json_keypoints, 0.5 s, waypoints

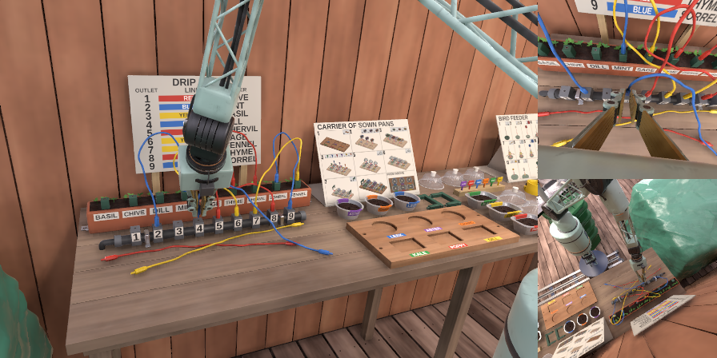R 403 -794 104, -4 -57 -82, -100 7 0, 11. Base. Camera 593 164 602, -35 -85 -38, -93 36 6
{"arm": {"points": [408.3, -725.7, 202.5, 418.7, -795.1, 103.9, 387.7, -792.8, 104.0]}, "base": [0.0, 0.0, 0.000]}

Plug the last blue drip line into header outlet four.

{"arm": {"points": [408.3, -725.5, 202.9, 413.1, -794.6, 104.4, 393.2, -793.1, 104.4]}, "base": [0.3, 0.1, 0.000]}
